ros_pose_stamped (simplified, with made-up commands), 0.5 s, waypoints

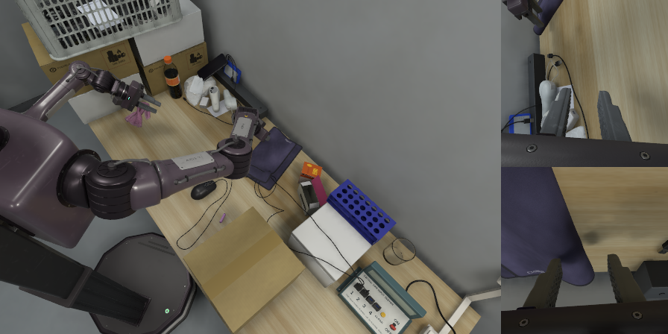R 676 -404 54, 48 -24 -85, 44 90 0, 48. L 579 33 170, 21 -77 -60, -43 48 -77, 28. Base. Camera -109 -563 1080, 51 13 -85, 30 -95 3
right_pose: {position: {x: 0.6763, y: -0.4039, z: 0.0536}, orientation: {x: 0.219, y: 0.936, z: -0.063, w: 0.270}}
right_gripper: {position: 0.0481}
left_pose: {position: {x: 0.5788, y: 0.0332, z: 0.1698}, orientation: {x: 0.247, y: -0.860, z: 0.447, w: 0.004}}
left_gripper: {position: 0.0283}
base: {forward: 0.0000, left: 0.0000, turn_left: 0.000}

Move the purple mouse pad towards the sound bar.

right_pose: {position: {x: 0.6117, y: -0.3828, z: 0.1377}, orientation: {x: 0.208, y: 0.940, z: -0.057, w: 0.263}}
left_pose: {position: {x: 0.5783, y: 0.0333, z: 0.1701}, orientation: {x: 0.247, y: -0.859, z: 0.448, w: 0.003}}
